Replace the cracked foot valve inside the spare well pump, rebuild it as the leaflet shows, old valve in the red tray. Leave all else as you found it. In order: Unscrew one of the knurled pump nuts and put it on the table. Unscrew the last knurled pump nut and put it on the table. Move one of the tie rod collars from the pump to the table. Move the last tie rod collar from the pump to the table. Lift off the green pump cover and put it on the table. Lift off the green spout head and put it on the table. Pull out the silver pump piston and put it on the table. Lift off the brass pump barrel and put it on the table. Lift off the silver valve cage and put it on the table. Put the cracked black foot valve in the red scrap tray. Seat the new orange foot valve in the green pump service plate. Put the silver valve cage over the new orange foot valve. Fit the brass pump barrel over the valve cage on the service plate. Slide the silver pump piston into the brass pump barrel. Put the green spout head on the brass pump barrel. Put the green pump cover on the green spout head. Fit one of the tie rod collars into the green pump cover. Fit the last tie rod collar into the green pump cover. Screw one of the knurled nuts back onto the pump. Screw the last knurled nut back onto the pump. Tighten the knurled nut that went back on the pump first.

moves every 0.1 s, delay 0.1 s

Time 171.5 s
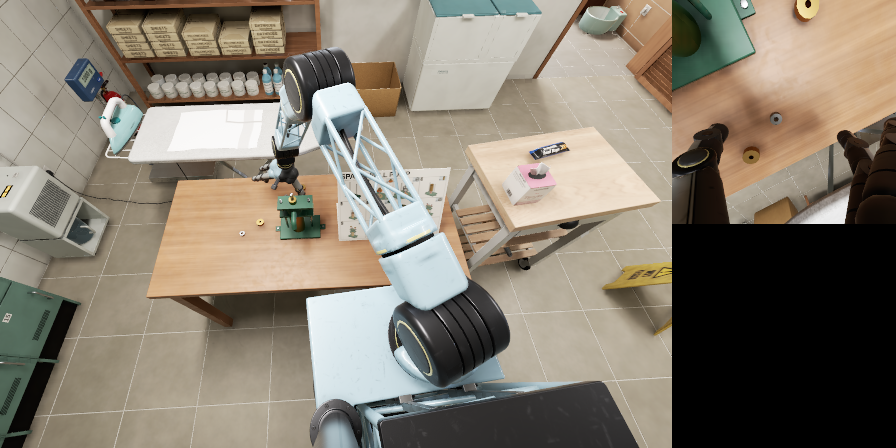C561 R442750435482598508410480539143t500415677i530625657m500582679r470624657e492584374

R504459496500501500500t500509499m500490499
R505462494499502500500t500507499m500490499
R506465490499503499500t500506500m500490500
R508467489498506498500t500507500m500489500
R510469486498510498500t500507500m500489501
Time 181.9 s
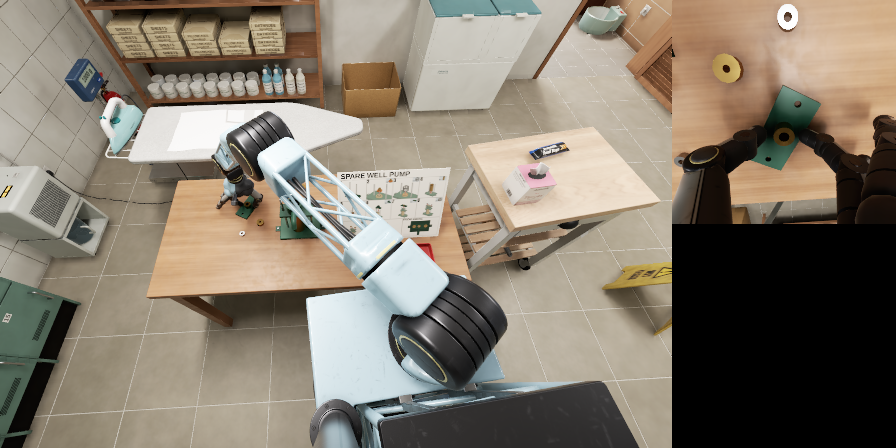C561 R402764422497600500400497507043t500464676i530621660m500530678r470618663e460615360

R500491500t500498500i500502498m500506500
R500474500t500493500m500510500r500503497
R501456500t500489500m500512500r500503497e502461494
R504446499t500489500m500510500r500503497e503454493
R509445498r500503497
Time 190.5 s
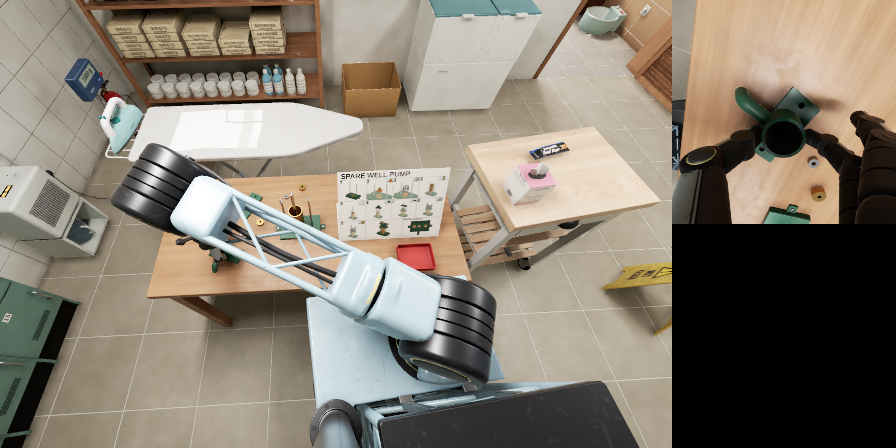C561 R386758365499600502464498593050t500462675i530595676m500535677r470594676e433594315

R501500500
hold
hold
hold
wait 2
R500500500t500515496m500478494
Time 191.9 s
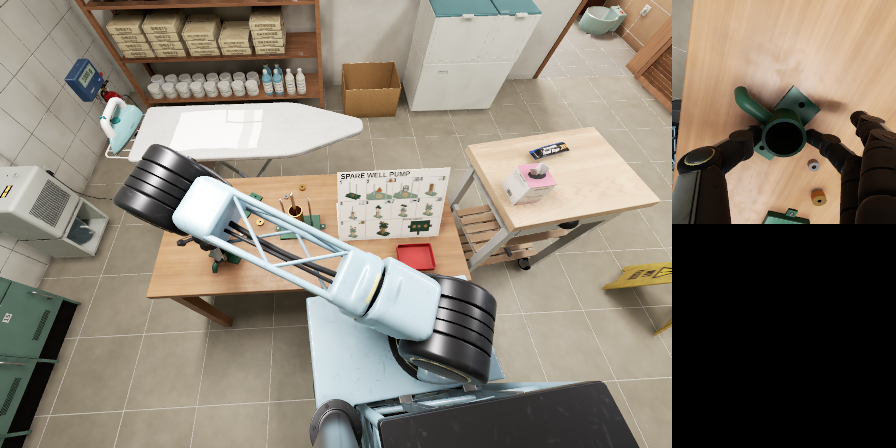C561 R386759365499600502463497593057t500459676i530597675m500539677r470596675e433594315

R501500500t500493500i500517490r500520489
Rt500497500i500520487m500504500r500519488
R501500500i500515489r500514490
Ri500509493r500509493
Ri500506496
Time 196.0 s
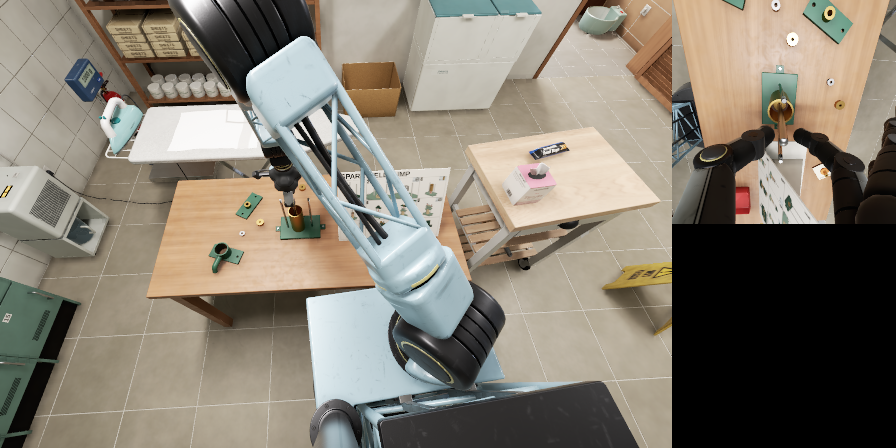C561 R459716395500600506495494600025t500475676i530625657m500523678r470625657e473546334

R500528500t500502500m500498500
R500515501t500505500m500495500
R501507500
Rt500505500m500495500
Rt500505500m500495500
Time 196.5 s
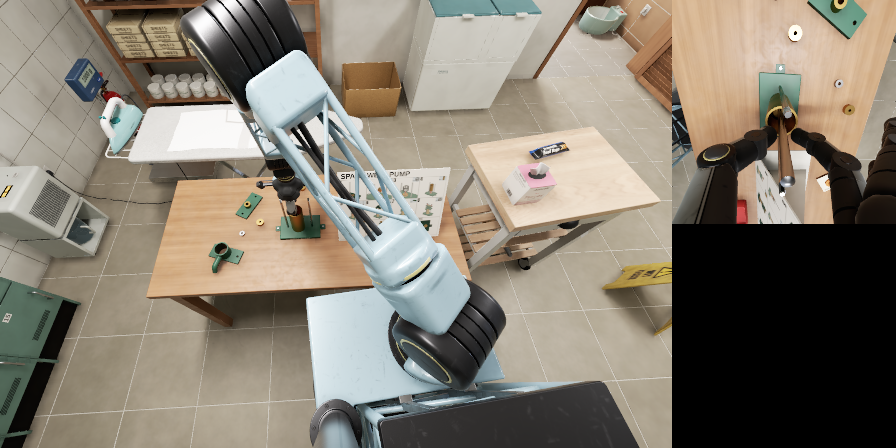C561 R459724395500600507495493600015t500480676i530625657m500518678r470625657e472552339

R500500500t500505500m500495500
Rt500505500m500495500
Rt500499500m500498500
Rt500505498i500498502m500491497r500498502
Rt500511495i500493506m500483492r500493506
Rt500516493m500477489r500493506
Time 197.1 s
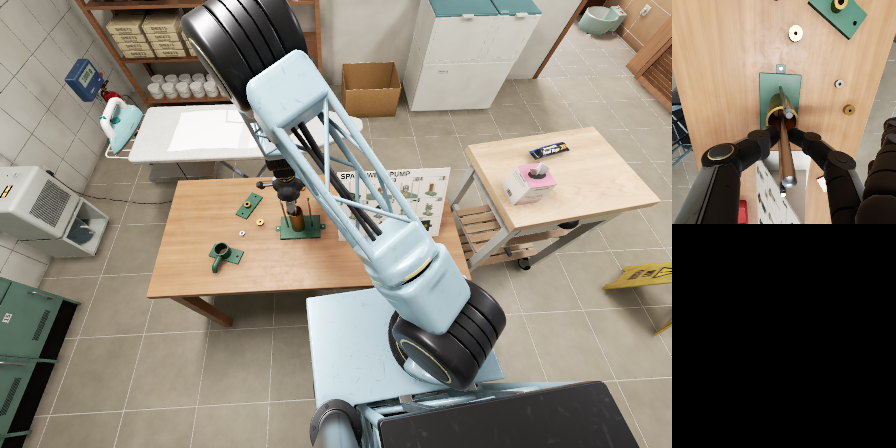C561 R459724395500600507495493600007t500483676i530623659m500513678r470623659e472552339

Ri500492506r500492506
Ri500492506r500492506
R500497500i500492506r500492506
R500482500i500492505r500492505
R500465500i500492505r500492505
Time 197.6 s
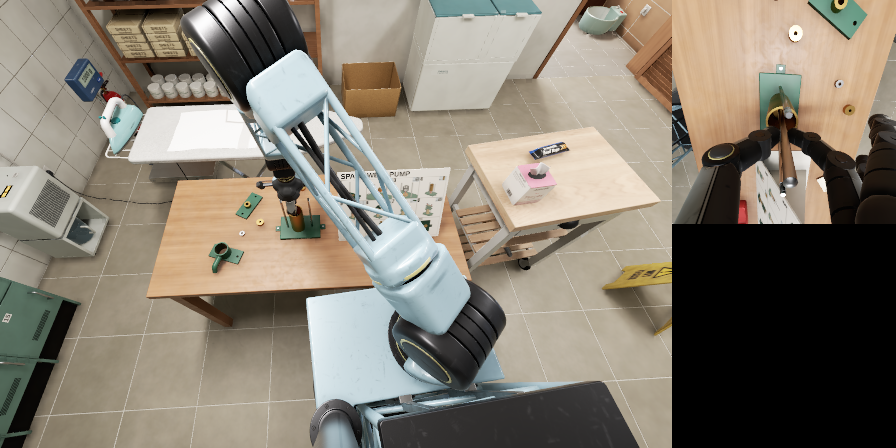C561 R459722395500600507495493600006t500484675i530610668m500513678r470610668e473550337

R500450500i500492505r500492505
R501443499i500492505r500492505
R501442499i500492504r500492504
R501446496
R501459490500502500500r500496502
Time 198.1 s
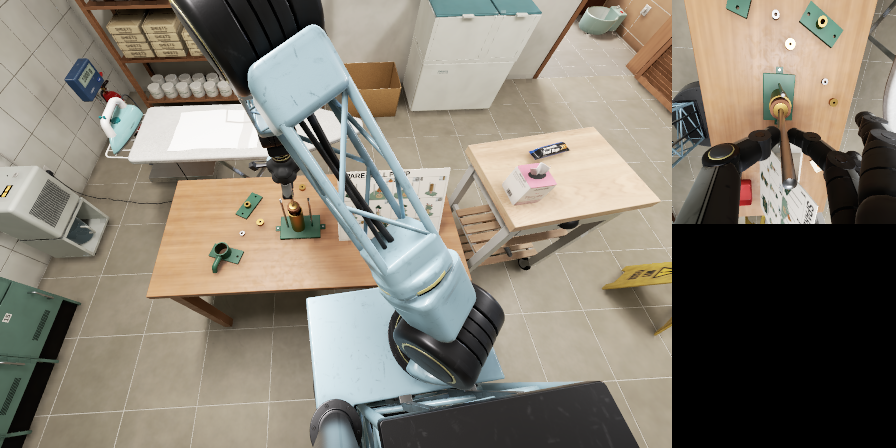C561 R459695395499600507495493600006t500484675i530598675m500513678r470598675e479533323

R501473482500506500500i500496501r500496501
R500488467500511499500e495487469
R497499454500515499500e489491466
R489514451500517500500e480501471
R481525456499518500500e472512479
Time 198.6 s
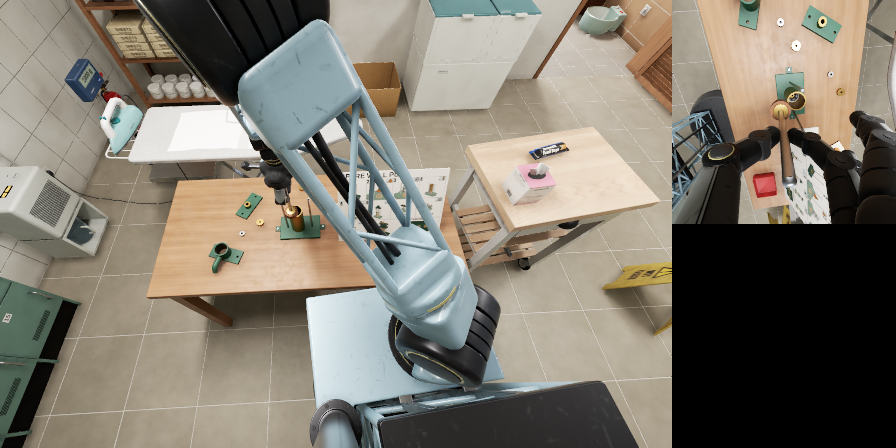C561 R458690377501600508515492599006t500484675i530594676m500513678r470594676e477527308

R475534463499518500500
R473537466500517500500
R473537466500516500500
R473537467500516500500
R473539469500517500500
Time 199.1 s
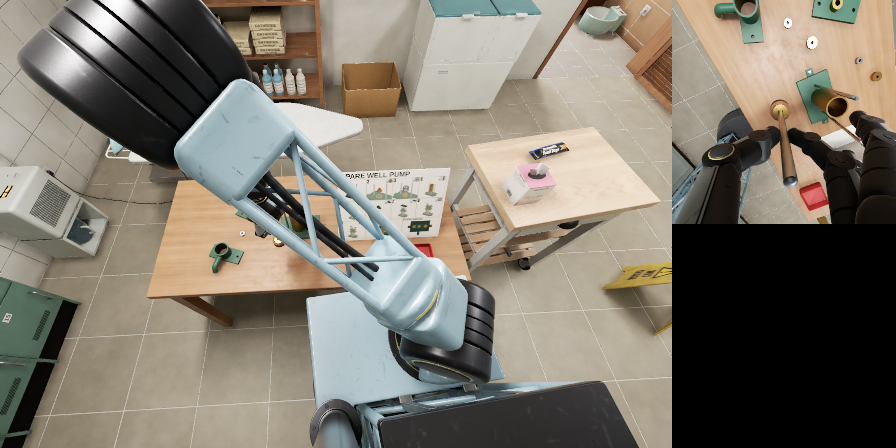C561 R444709359503600506545493589006t500484675i530594676m500513678r470594676e459539300

R476542473500517500500
R481546479500512501500
R488548485500506501500
R494541492500502501500
R498531497
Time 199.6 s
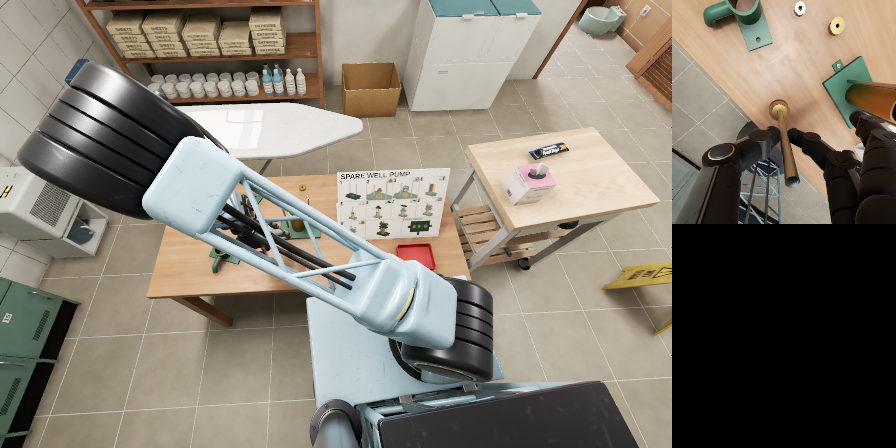C561 R436733349505600505560493580006t500484675i530594676m500513678r470594676e445557301

R500519499
R501511500
R500505500
R500502500
hold
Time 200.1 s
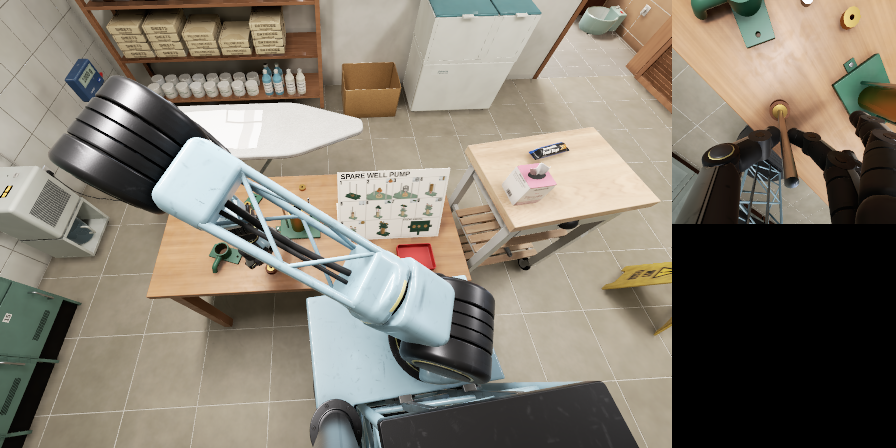C561 R435739349504600505560493580006t500484675i530594676m500513678r470594676e444561306

hold
R501501500
hold
hold
R500499500
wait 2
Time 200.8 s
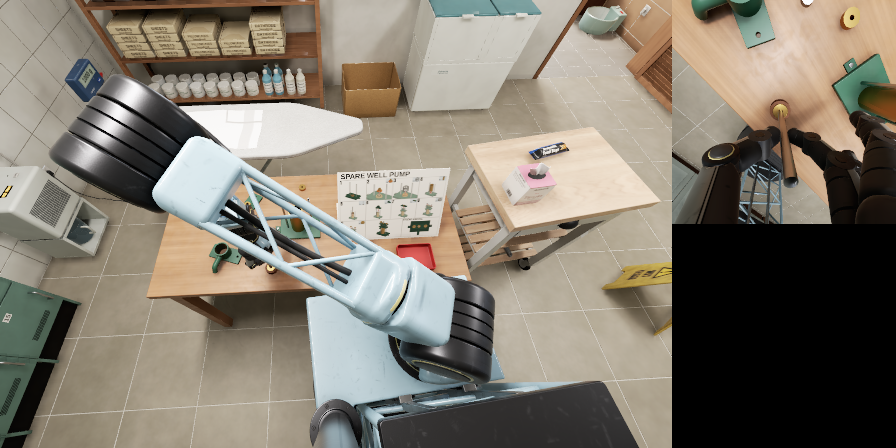C561 R435739349504600505560493580006t500484675i530594676m500513678r470594676e444561306

hold
R501500501t500512495m500481491
R501501501500499500500t500505498m500492497
Rt500499500m500500501
Rm500501500
Rt500499500
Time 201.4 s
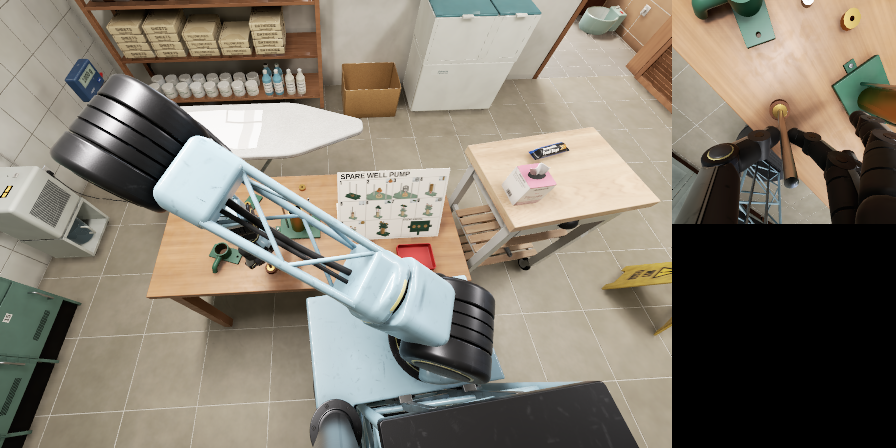C561 R435739349504600506559493580009t500483675i530594676m500515679r470594676e444561306

Rm500501499
R500501500t500498500i500504498m500503500r500504498
Rt500493500i500510495m500507500r500510495
Rt500491500i500516492m500507500r500515492
Rt500493500i500520488r500520488
R501497500t500497500
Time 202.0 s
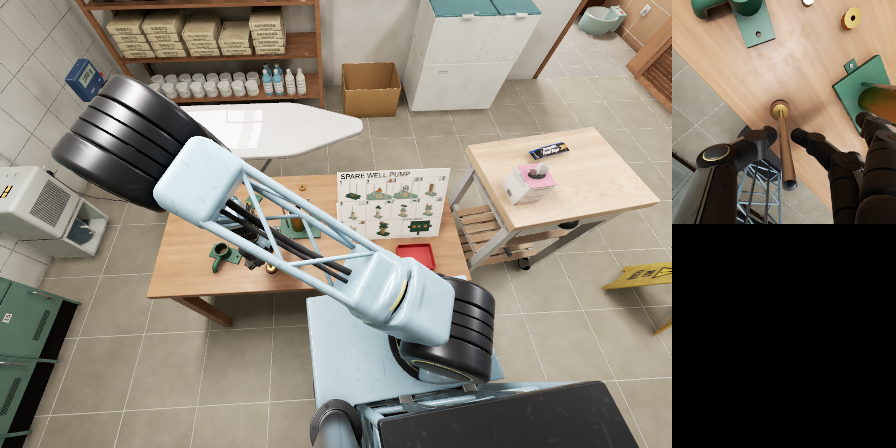C561 R435739349504600506559493580023t500476676i530607670m500521678r470606670e444561306

R501482500i500512491r500510493
R500466500t500501500i500509493r500507495
R500451499r500506496
R501446499t500498500i500504497m500503500r500505496
R501443501t500494500m500506500r500503497
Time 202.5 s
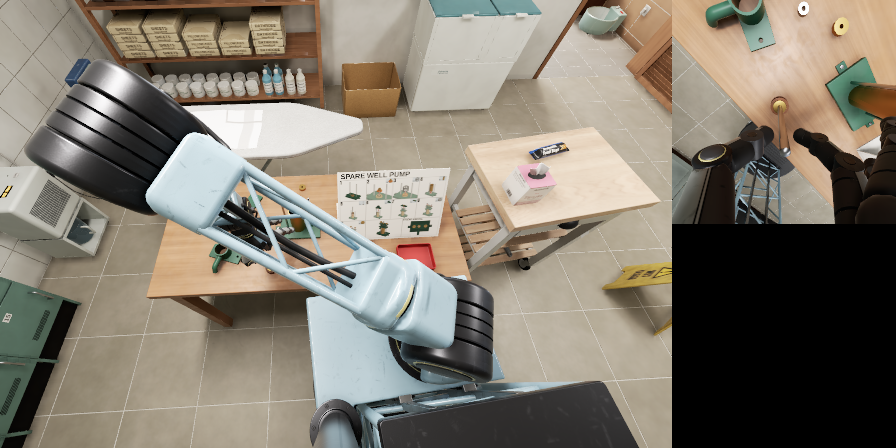C561 R436724349504600506559493580025t500474676i530623658m500523678r470623659e450548296

R502445502t500491500m500509500
R507455504t500489500m500511500
R512469509500498499500t500488500m500511500
R518485515499493499500t500488500m500512500
R524497520499487500500t500490500m500509500e513493522
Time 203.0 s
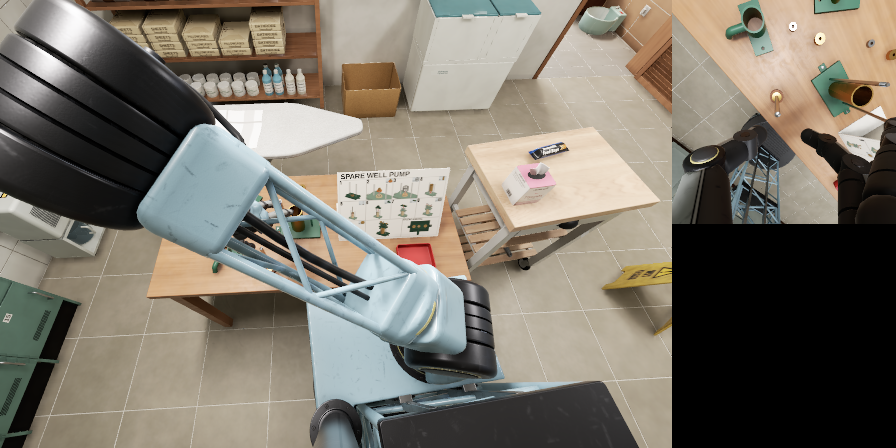C561 R439702351504600506558493582052t500462676i530625657m500537678r470624657e460535290

R531511525499484500500t500494500e506502531
R534520529499483500500e500511536
R532527535499483500500e495520540
R527529540499482500500e493525542
R520529544499482500500e497527547
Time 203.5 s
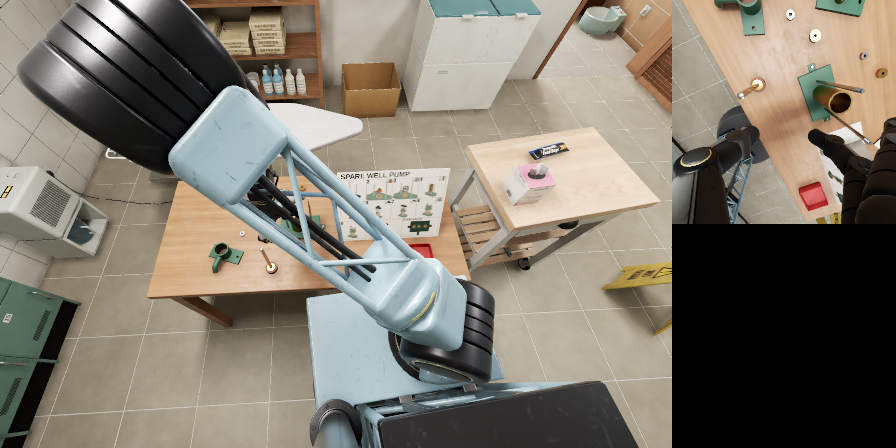C561 R454710366502600505532495595066t500454676i530625657m500544678r470625657e460542308

R513529546499483500500e503527552
R508529549499483501500e506528552
R504527548500484501500e507528548
R501521538500487501500e510521538
R500513526500491501500e510513527
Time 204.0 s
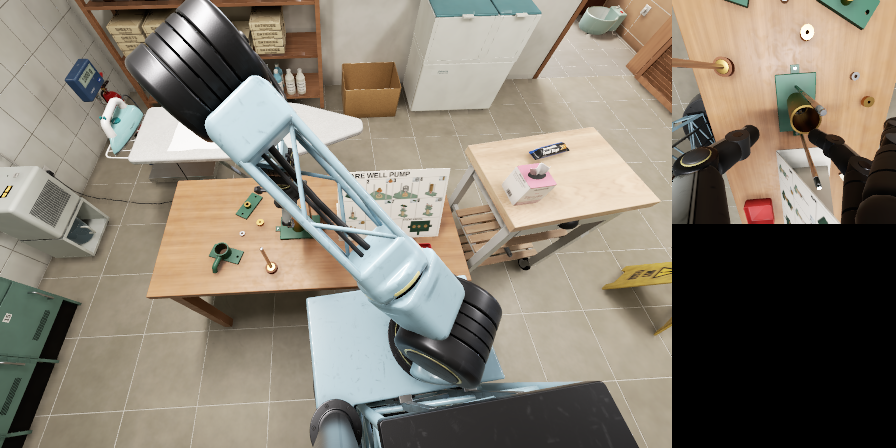C561 R459725389501600502502497600066t500454676i530625657m500544678r470625657e462556332

R500507514500495501500e506507515
R500503507501498500500e503503508
R500502502501499500500e502501503
R500501501
R501500501
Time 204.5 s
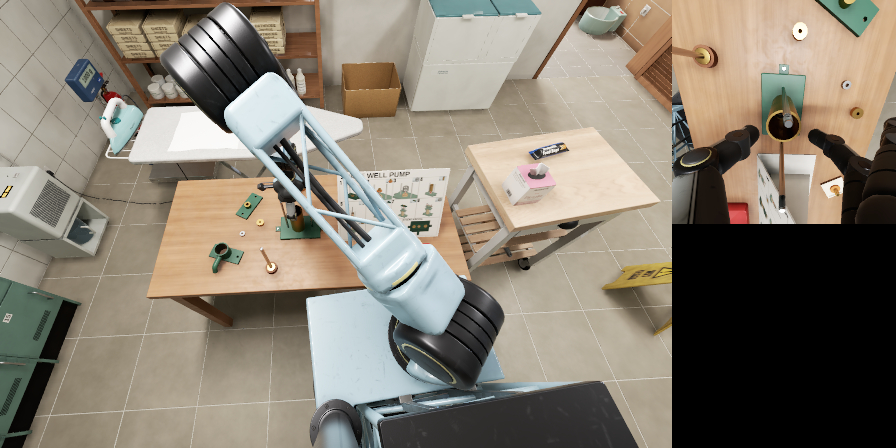C561 R459728395500600503495498600066t500454676i530625657m500544678r470625657e464558336

hold
hold
hold
R500509499
R500518499
R500520500
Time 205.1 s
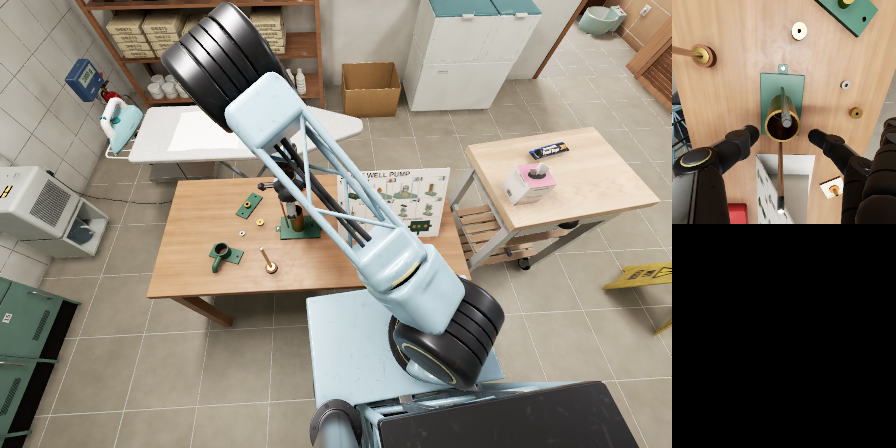C561 R459731395500600503495497600066t500454676i530625657m500544678r470625657e463561339

R500515500t500502500m500498500
R500509499t500505500m500495500
R500505500t500509500m500491500
Rt500511500m500489500
Rt500503500m500498500
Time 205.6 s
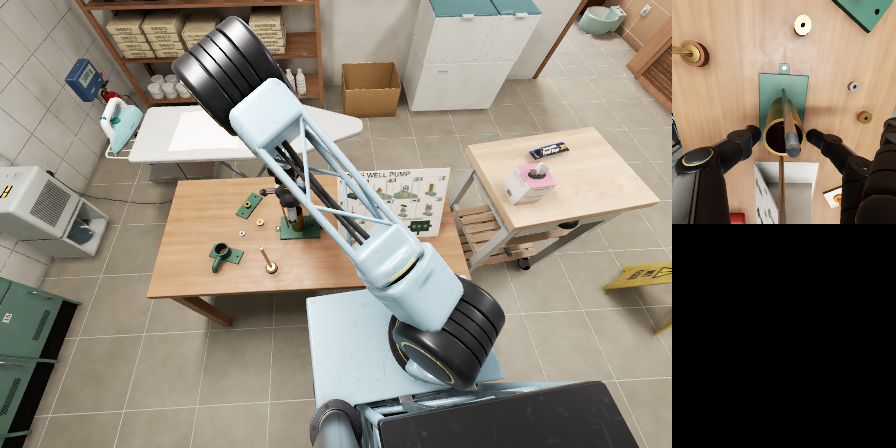C561 R459737395500600503495497600055t500460676i530625657m500538678r470625657e463564341

Rt500507498i500498502m500488497r500498502
Rt500518495i500495505m500472491r500496504
Rt500528491i500493506m500457483r500493506
Rt500528491i500492507r500492506
Rt500530491i500492506m500457483r500492506
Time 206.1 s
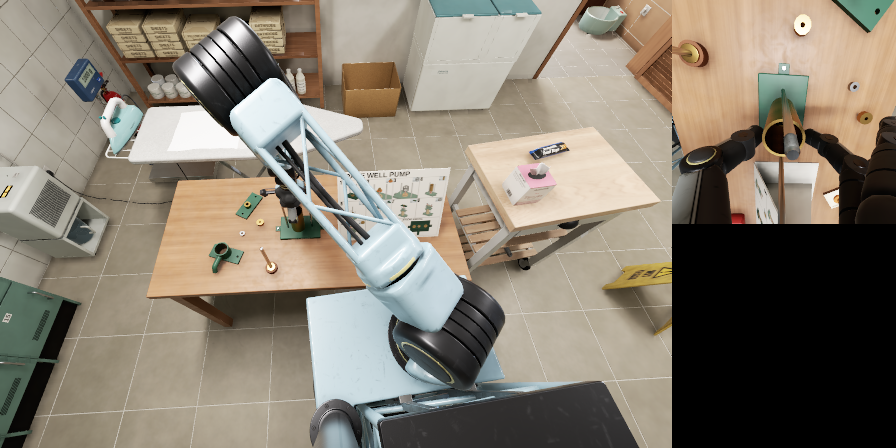C561 R459737395500600503495497600050t500462675i530619662m500535678r470620661e463564341

Ri500492506r500492506
Ri500493505r500492505
Rr500492505
Rr500492505
Ri500501499r500492505
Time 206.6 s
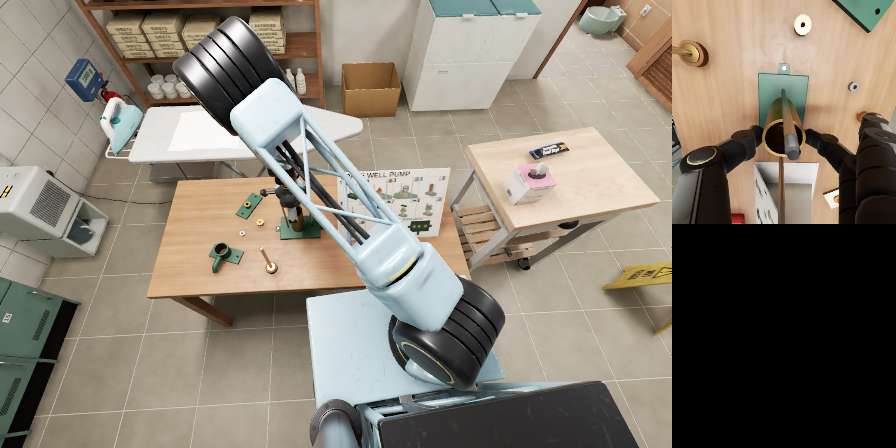C561 R459737395500600503495497600049t500462675i530607671m500535678r470607669e463564341

Rr500492505
Rr500492504
hold
hold
R500482500r500498501
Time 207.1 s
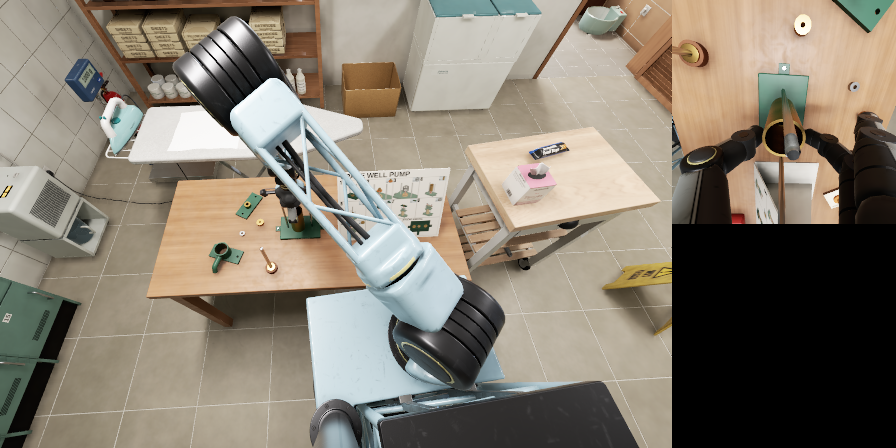C561 R459737395500600503495497600049t500462675i530603673m500535678r470596675e463564341

R500464500
R500447501
R500442501e505466470
R500448511e503475476
R499461523
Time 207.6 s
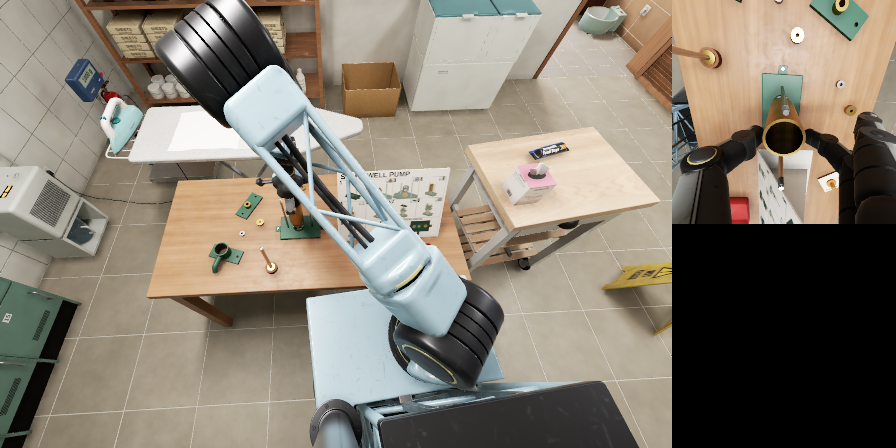C561 R459716396500600503495497600049t500463675i530603673m500535678r470595676e466549330

R501480539
R506496549
R517510549
R527519543
R533527536e512527537
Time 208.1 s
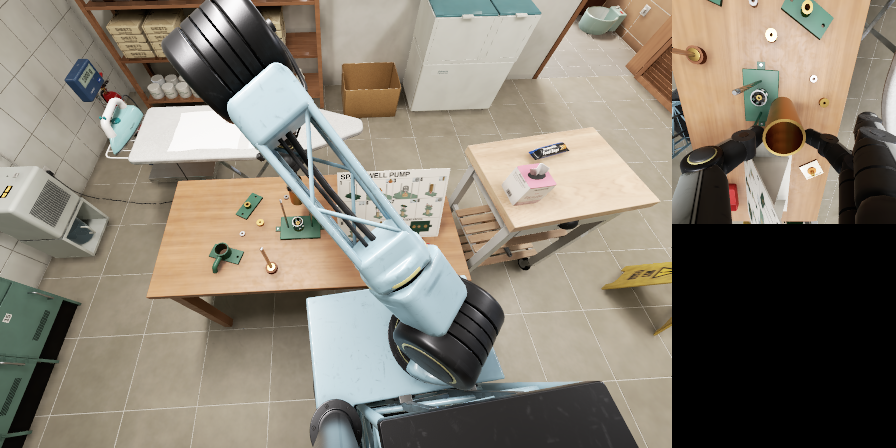C561 R463713417500600502495498600049t500463675i530603673m500535678r470595676e469557341

R532532530
R525540523
R518544516
R510540508
R504529503
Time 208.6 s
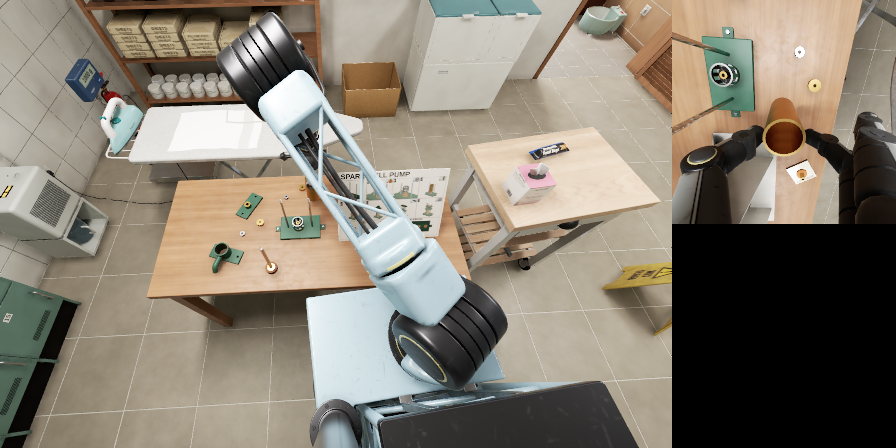C561 R476733429500600502495498600049t500463675i530603673m500535678r470595676e474573357

R500517500
R500510499
R501505499
hold
R500501499
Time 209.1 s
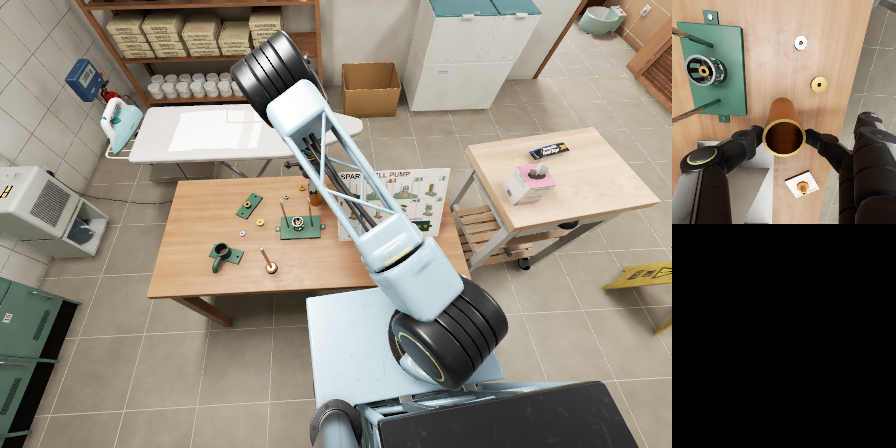C561 R476741430500600503495497600049t500463675i530603673m500535678r470595676e474577360

hold
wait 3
R500498500
hold
hold
hold
